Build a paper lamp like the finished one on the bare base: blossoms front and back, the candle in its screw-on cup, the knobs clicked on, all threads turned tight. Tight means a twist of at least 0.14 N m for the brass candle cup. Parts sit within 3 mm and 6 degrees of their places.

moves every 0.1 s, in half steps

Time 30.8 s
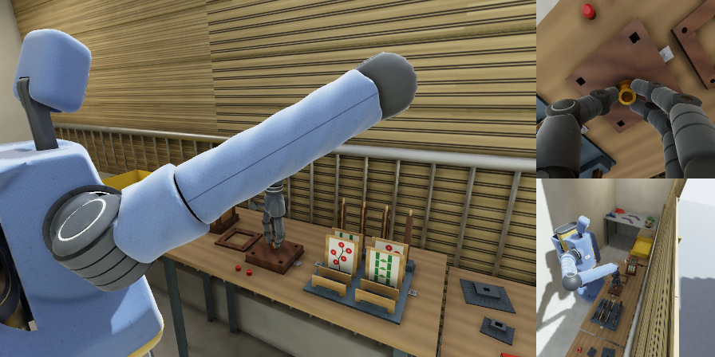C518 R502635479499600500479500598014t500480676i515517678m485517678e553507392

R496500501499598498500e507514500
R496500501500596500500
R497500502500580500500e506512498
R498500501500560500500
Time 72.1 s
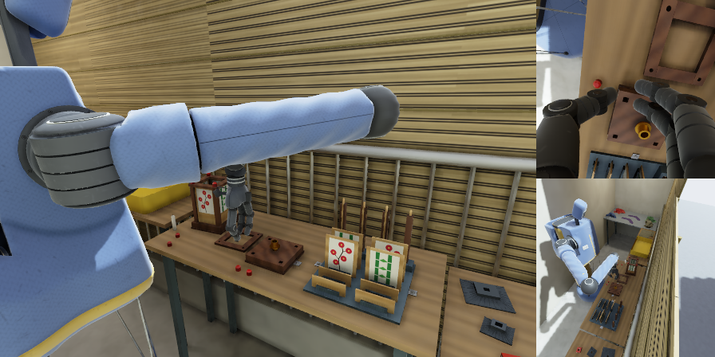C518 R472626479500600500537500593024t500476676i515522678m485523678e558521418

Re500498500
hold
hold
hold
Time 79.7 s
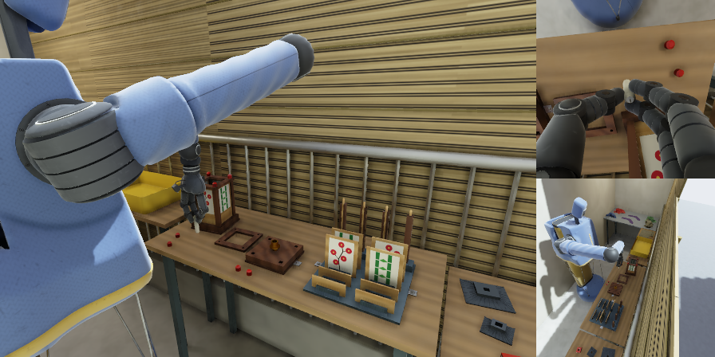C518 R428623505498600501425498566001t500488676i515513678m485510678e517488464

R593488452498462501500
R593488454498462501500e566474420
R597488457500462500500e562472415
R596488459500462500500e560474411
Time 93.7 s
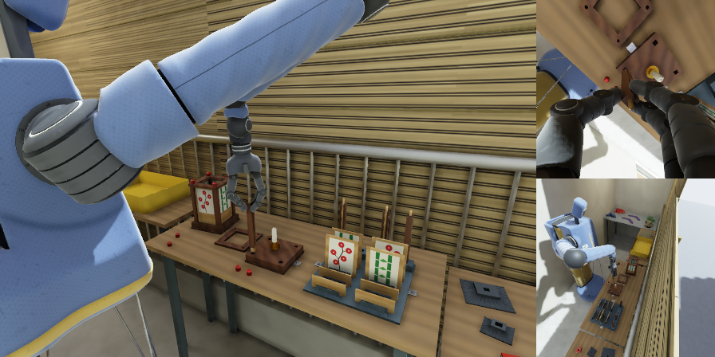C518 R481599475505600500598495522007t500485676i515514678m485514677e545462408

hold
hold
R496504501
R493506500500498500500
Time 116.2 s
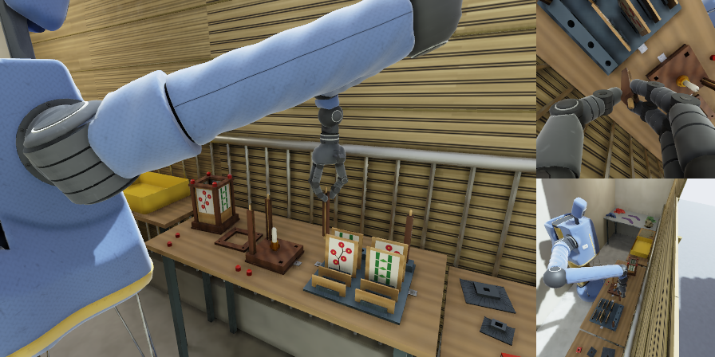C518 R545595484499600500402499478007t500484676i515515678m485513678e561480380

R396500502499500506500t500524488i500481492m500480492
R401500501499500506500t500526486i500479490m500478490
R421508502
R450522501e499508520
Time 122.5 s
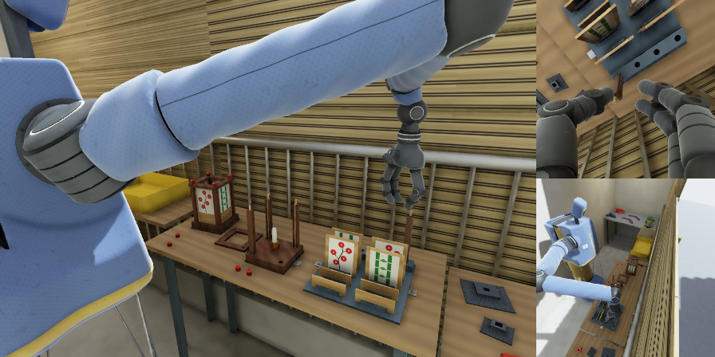C518 R600592456499600500467500595032t500472676i515527678m485526678e563482357

R542540483500524497500
R519544492499512498500
R500542497
R496538501
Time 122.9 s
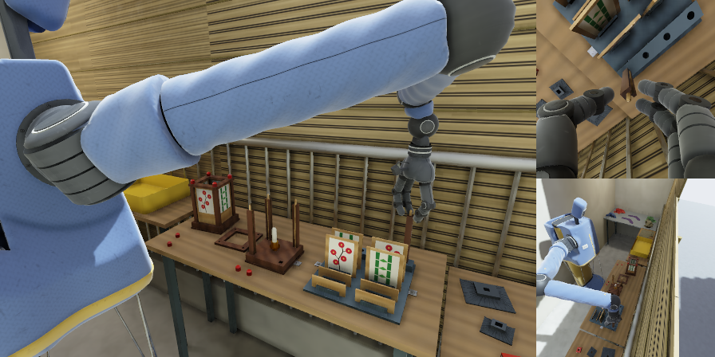C518 R606602454500600499478500598032t500472676i515527678m485526678e564488357

R497528500
hold
hold
hold
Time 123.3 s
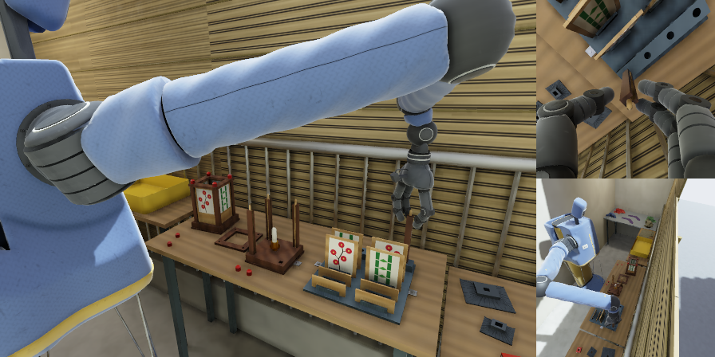C518 R606606454500600500478500598032t500472676i515527678m485526678e565490357

hold
Rt500503500i500496500m500495499
Rt500504500
Ri500495500m500495500
Rt500504500i500495500m500496500
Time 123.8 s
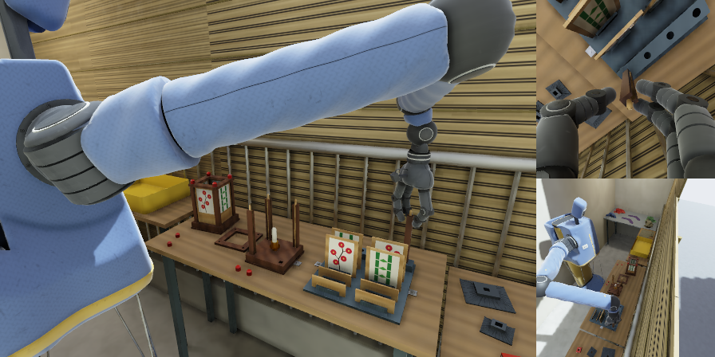C518 R606606454500600500478500598025t500475676i515523678m485522678e565490357

Rt500504500i500495500m500496500
Ri500495500m500495500
Rt500504500i500495500m500496500
Rt500504500i500495500m500496500
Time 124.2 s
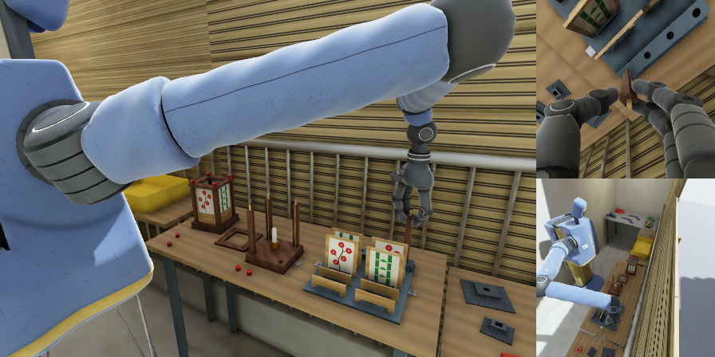C518 R606606454500600500478500598016t500479676i515518678m485517678e565490357

Ri500495500m500495500
Rt500499500i500495500
Rt500504499i500497499m500497499
Rt500515494i500490496m500490496
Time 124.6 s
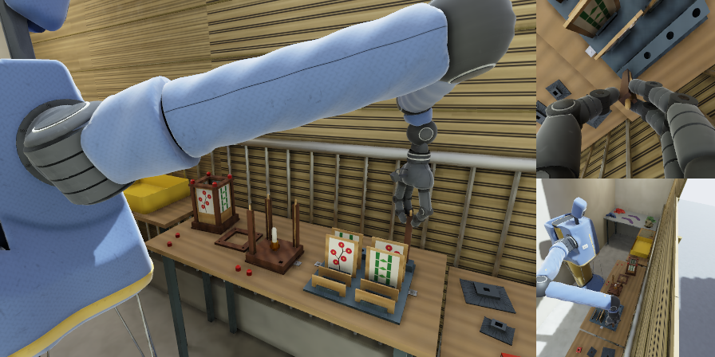C518 R606606454500600500478500598011t500481676i515514678m485515678e565490357

Rt500526488i500483492m500483492
Rt500527486i500481490m500480490
R497494500t500527486i500479490m500479490
R497476500t500526487e496486498
R495456503i500480491e493474500
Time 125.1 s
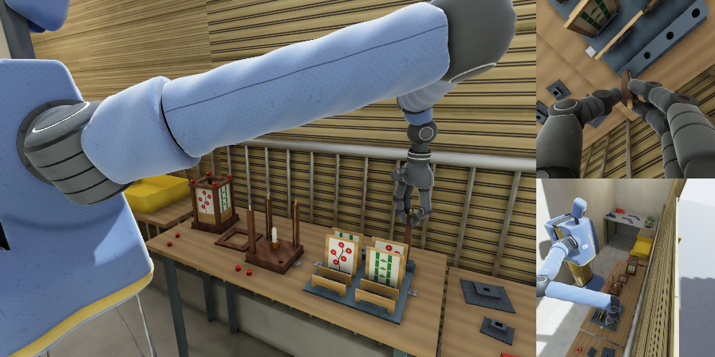C518 R606604454500600500478500598007t500484675i515513677m485514677e565488357

R482448520
R469456539500500500500
R449472560
R433490572e497492548
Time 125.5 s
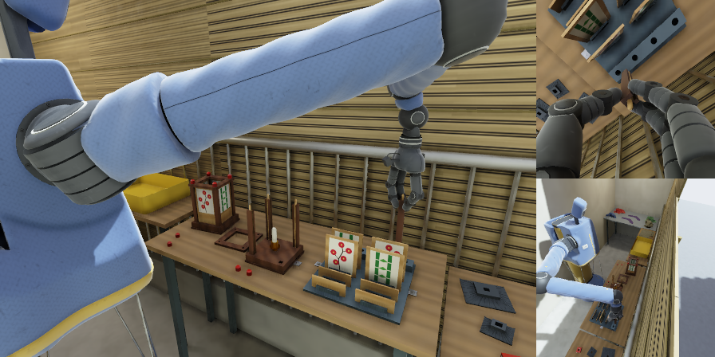C518 R602595460500600500478500598007t500484675i515513677m485514677e563484362

R419498569e496492547
R409496562503500500500e496494537
R402496549e497496524
R398496535e498498518
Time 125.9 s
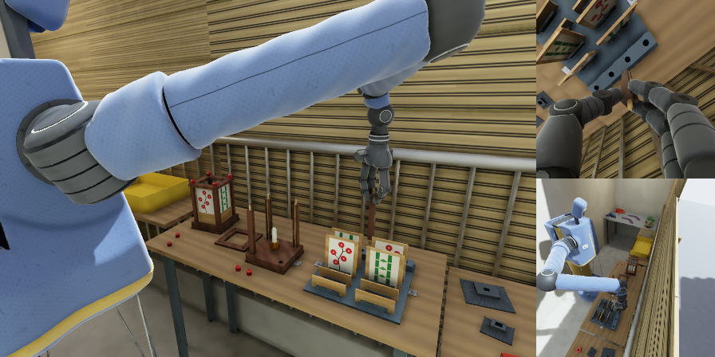C518 R581595475501600501478499598007t500484675i515513677m485514677e562482370

R395496520e499498508
R390496511e500498503
R391496501501500502500e500500497
R391496491502500503500e500498490
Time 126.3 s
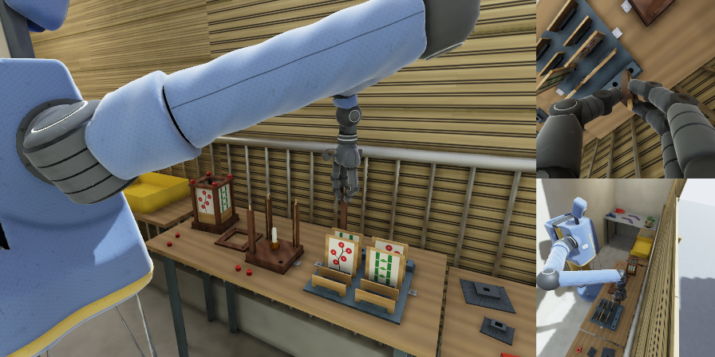C518 R558595478501600502478499598007t500484675i515513677m485514677e562481371

R393498480e500496486
R394496474e501500487
R395496469e501500487
R396498463501500502500e500496486
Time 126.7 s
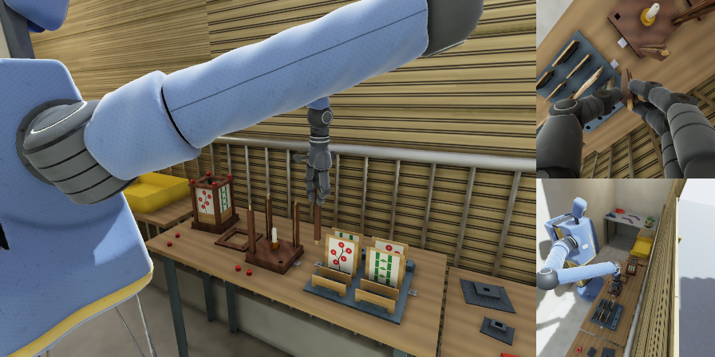C518 R538594474501600503478497598007t500484675i515513677m485514677e562480369

R397498458e500496486
R400500455e500498490
R405506455500500503500e501500492
R414510458e502502496
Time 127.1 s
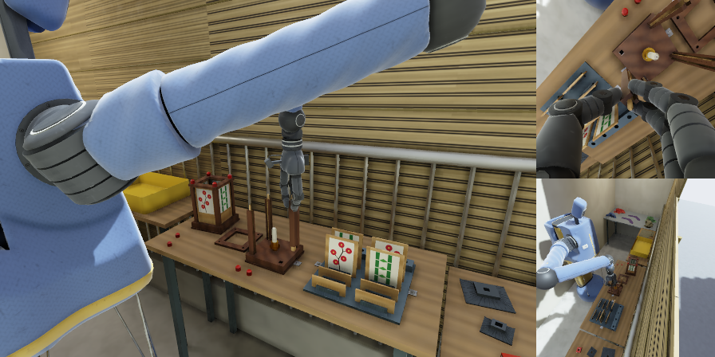C518 R515595464501600504478496598007t500484675i515513677m485514677e562479367

R438518470e506510501
R467524484500500503500e505516504
R487520495
R493508497
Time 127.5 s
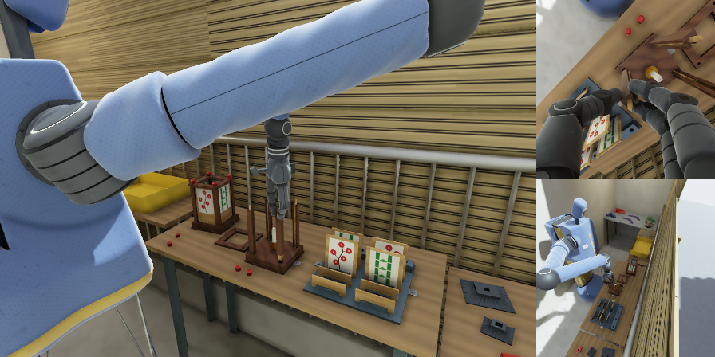C518 R506599459500600504479496598007t500484675i515513677m485514677e562481369

hold
hold
hold
R500504497
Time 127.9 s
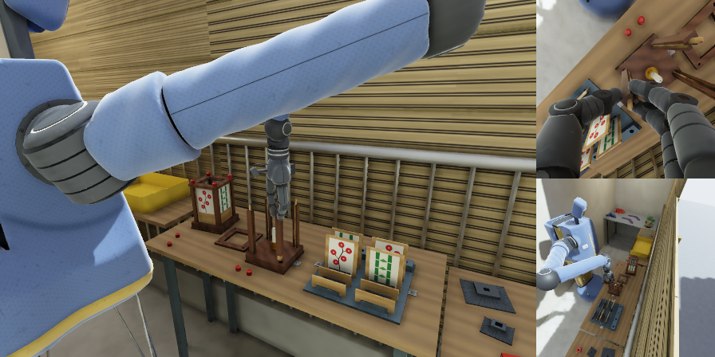C518 R506599459499600504479496598007t500484675i515513677m485514677e562481369

R501508494
R499508496
R498506497
R497504500
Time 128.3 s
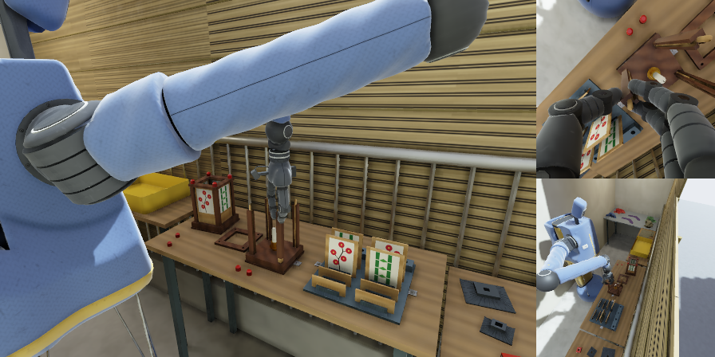C518 R506601458499600504479496598007t500484675i515513677m485514677e563482368

R497504500
R496506501
R496506501
R498506501
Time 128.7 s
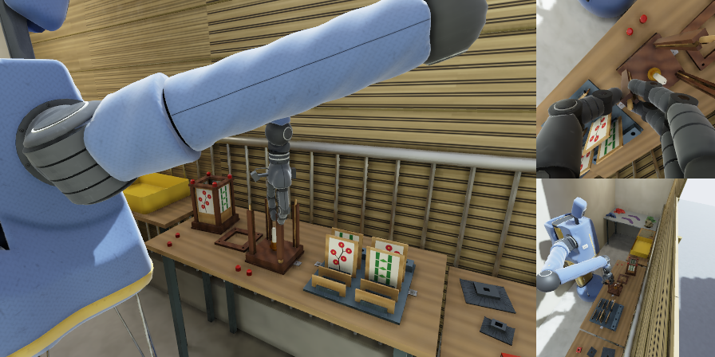C518 R506602458499600504478496598007t500484675i515513677m485514677e563483368

R498504501
R497502500
hold
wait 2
R497504502
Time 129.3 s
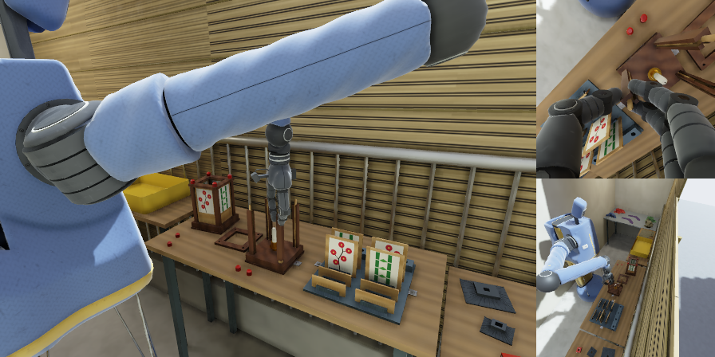C518 R506603458499600504478496598007t500484675i515513677m485514677e563484368

R495510503497502500500
R495514503
R495512503
R497506502499500498500
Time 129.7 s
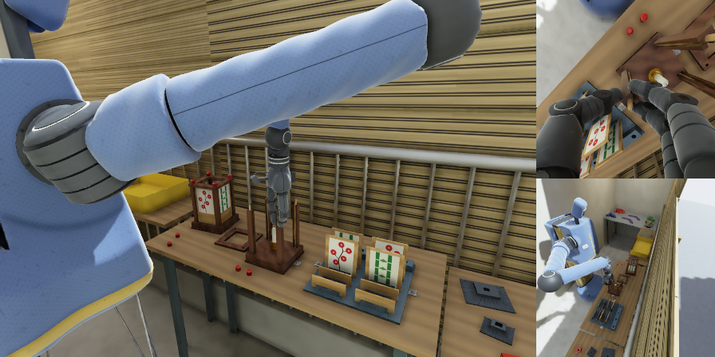C518 R506606459499600503479497598007t500484675i515513677m485514677e563485371

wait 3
Rt500513495i500490496m500489496
Rt500501500i500499500m500499500
Rt500499500i500501500m500501500
Rt500497500i500502500m500502500
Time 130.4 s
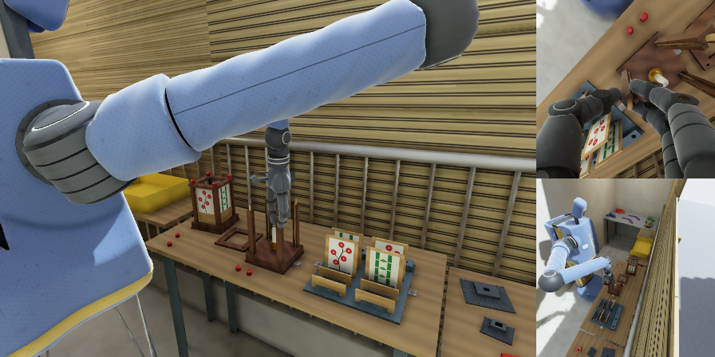C518 R506606459500600502479498598011t500481676i515515678m485516678e563485372

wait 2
Ri500501499m500501499
hold
R497488500i500501500
R497468500e493476490
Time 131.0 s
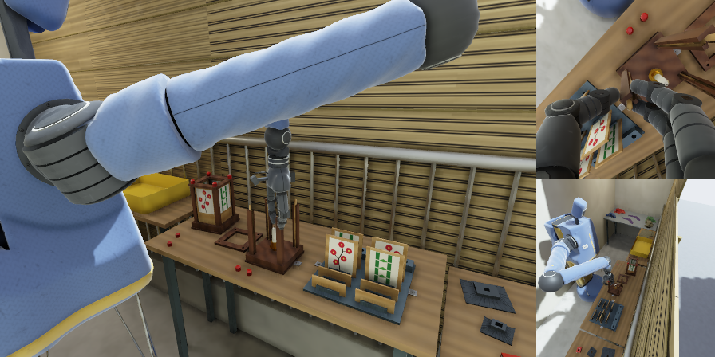C518 R506606459500600502479498598014t500480676i515516677m485517677e563484372

R497452500
R497444500i500501500m500501500
R505446494500504500500i500502500m500501501
R522452482498510501500m500502501e485454457
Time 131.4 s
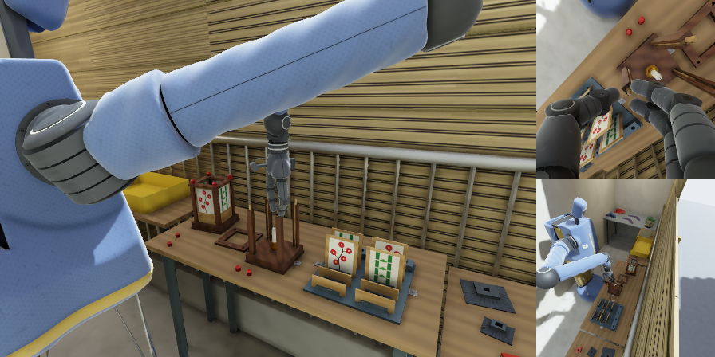C518 R506595459500600503480497598015t500480676i515517677m485518677e561478368

R542472466498516501500t500499501i500502501e483456438
R560498450499522498500e496494422
R570526443499526498500e510532417
R569544444498526501500e512546423
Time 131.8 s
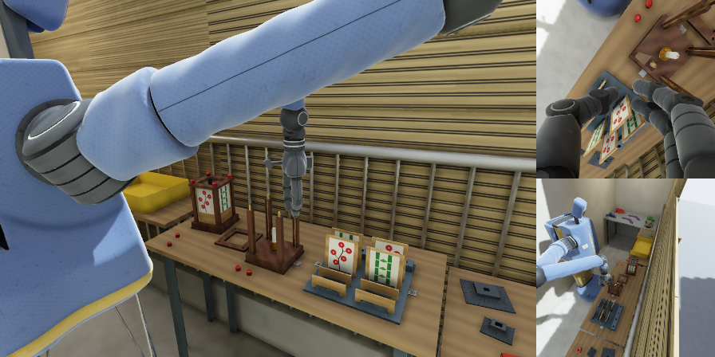C518 R519593449500600502496498600018t500479677i515519678m485519678e560476352

R564554448498524501500e510550434
R560558450499524498500e508550438
R562558449499524498500e505548438
R562558449499524498500
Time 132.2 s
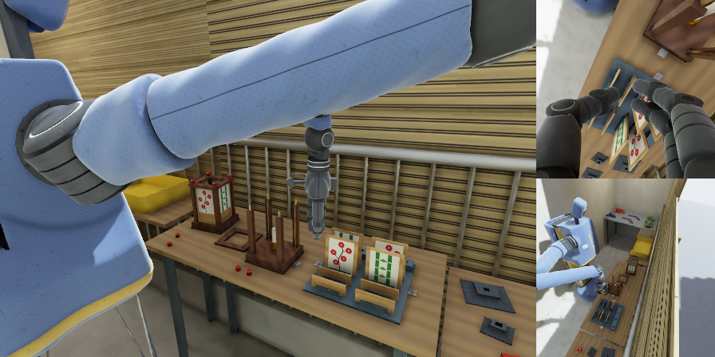C518 R534605438499600501514499599018t500479677i515519678m485519678e562486337

R562556449499524498500e503560439
R562558449499524498500
R562558449500524497500
R562556449499524496500
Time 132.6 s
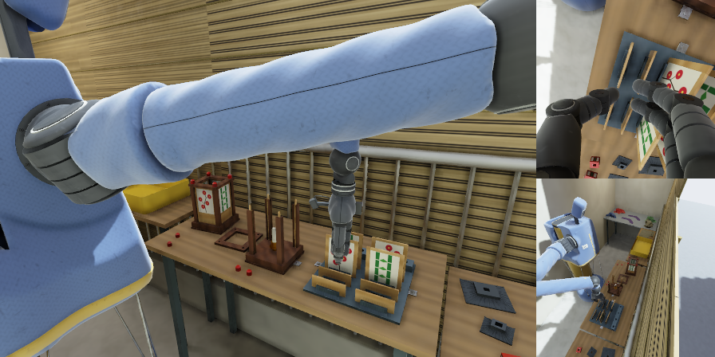C518 R548618426499600501532499595018t500479677i515519678m485519678e562499324

R563556451498524497500
R562558449499524498500e491534460
R555558454499522498500e492532461
R548558461500518497500
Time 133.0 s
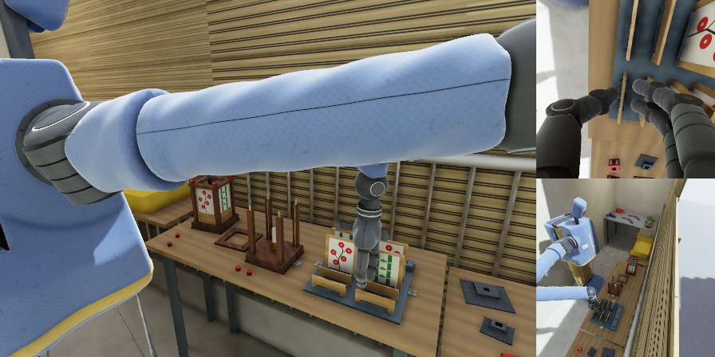C518 R562631416500600500548500588018t500479677i515519678m485519678e561506315

R534554471500512497500
R517544486500506497500
R504528495
R497512500500500500500
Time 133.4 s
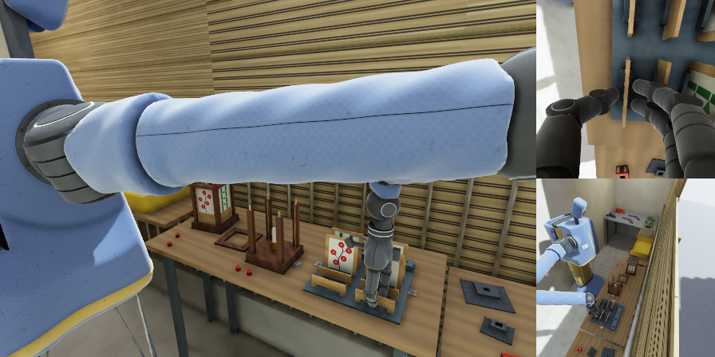C518 R567641412500600500553500585018t500479677i515519678m485519678e561512313

hold
hold
hold
hold
Rt500505500i500494500m500495500
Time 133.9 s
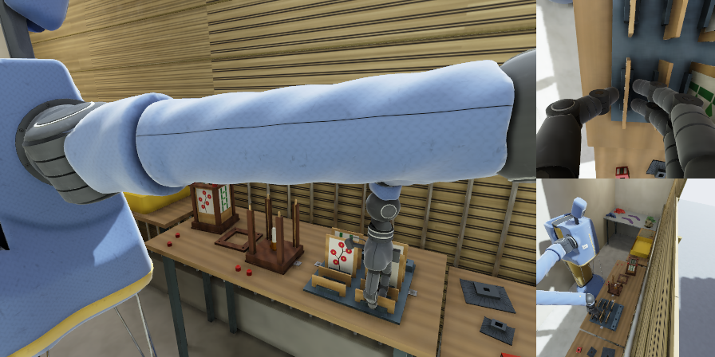C518 R567641412500600500553500585018t500479677i515519678m485519678e561512313

hold
Rt500505500i500494500m500495500
Rt500505500i500494500m500495500
Rt500505500i500494500m500495500
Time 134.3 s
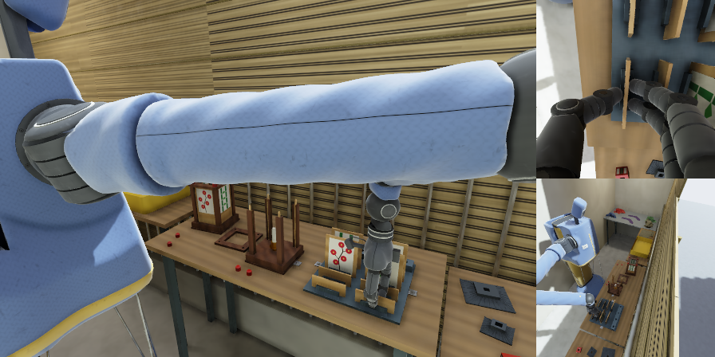C518 R567641412500600500553500585006t500485677i515513679m485514678e561512313

Rt500505500i500494500m500495500
Rt500501500i500499499m500495500
Rt500504498i500495498m500497499
Rt500510496i500491496m500494497
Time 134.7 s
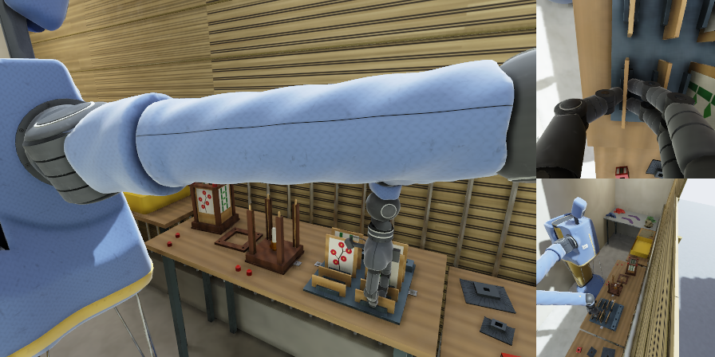C518 R567641412500600500553500585002t500486678i515511679m485511679e561512313

Rt500515493i500488495m500491495
R497486500t500515493i500487495m500490495
R497466500t500515493m500489495
R492446506500496500500i500486494
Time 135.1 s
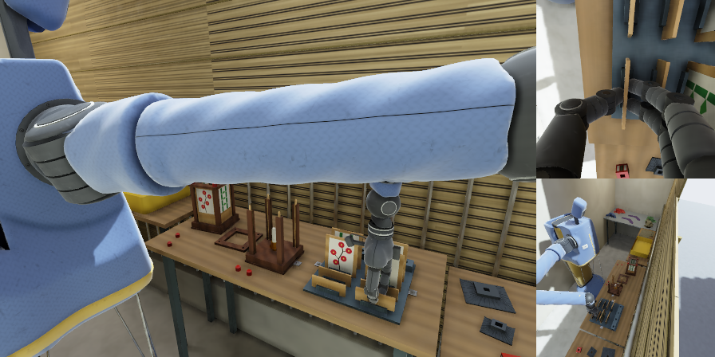C518 R567638412500600500553500585000t500488676i515510679m485510678e560511312

R483432517500488500500
R471432532500478500500
R459446543500468500500
R454456549498464501500e512464548
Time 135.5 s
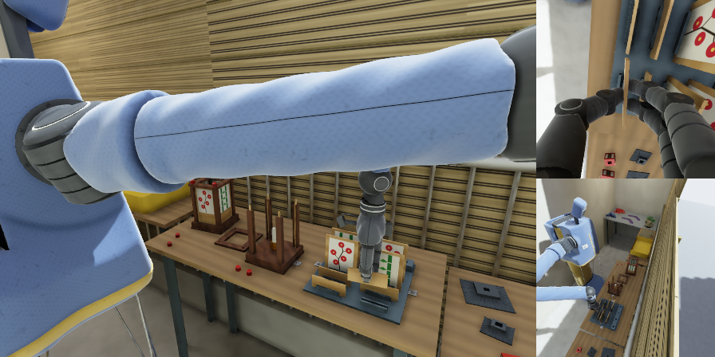C518 R562626417500600501542499591000t500488676i515510679m485510678e560506315

R454460549498462501500
R454460549501462502500
R456458548501464502500
R454458549501464502500e506468547
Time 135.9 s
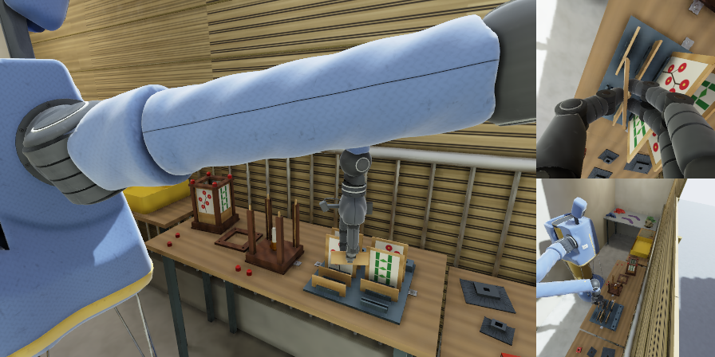C518 R552616429500600500512500599000t500488676i515510679m485510678e563499325

R454458552501462502500e506466550
R455460551501462502500e504468551
R455460551501464502500e503468549
R454458549501464502500e501472550
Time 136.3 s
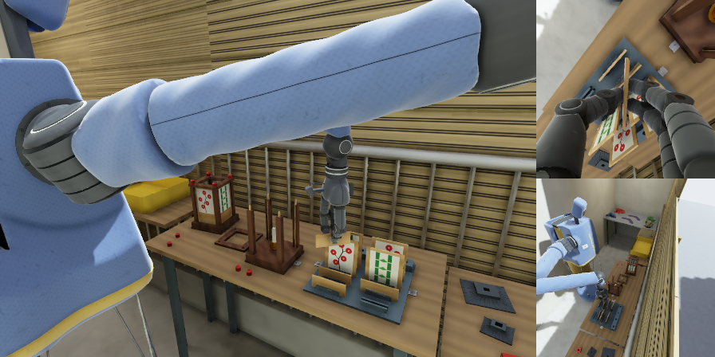C518 R542608440499600501484499599000t500488676i515510679m485510678e563491337

R454458549501462502500e500468549
R453460548501462502500e498470550
R454460549503464500500e496468549
R454458549503464500500e494468551
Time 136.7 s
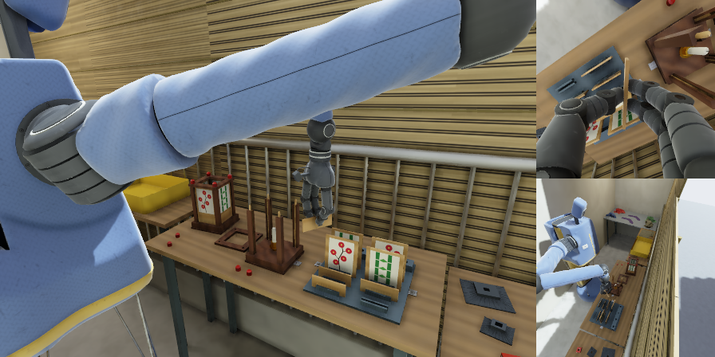C518 R533599450498600501457498590000t500488676i515510679m485510678e563484349

R455458551501462502500e494468551
R454460549501462502500e492468552
R454462549503464500500e490468549
R454464549503464500500e490472551
